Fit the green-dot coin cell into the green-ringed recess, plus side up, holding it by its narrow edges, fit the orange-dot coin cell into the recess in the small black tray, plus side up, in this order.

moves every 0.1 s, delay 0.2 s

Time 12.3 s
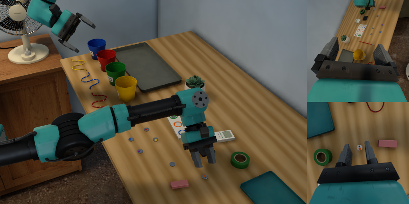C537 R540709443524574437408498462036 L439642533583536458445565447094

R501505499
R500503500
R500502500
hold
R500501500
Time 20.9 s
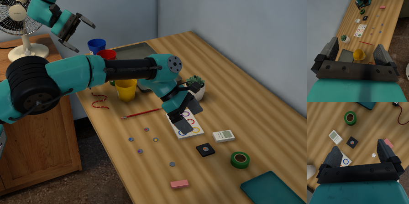C537 R531684466561575474463498407094 L439642533583536458445565447094

done
